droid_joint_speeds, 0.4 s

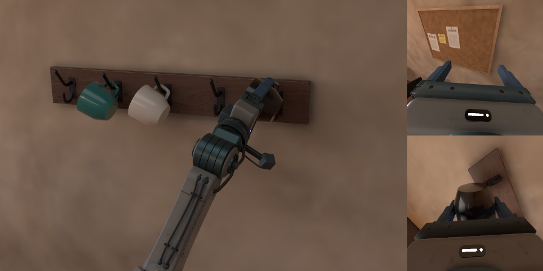R joints 84 42 64 43 -43 -80, 734 -665 1674, 93 -16 34, 38 41 -83, 82. L joints 68 107 129 -106 83 45, 326 515 1611, 91 41 -7, 41 -91 -6, 110. Torso joints 815. Camera -342 -954 1917, 89 35 -28, 36 -93 -1

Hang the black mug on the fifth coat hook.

[-0.09, 0.00, -0.03, 0.07, 0.11, -0.05, 0.34, 0.00, 0.00, 0.00, 0.00, 0.00, 0.00, 0.00, 0.000]
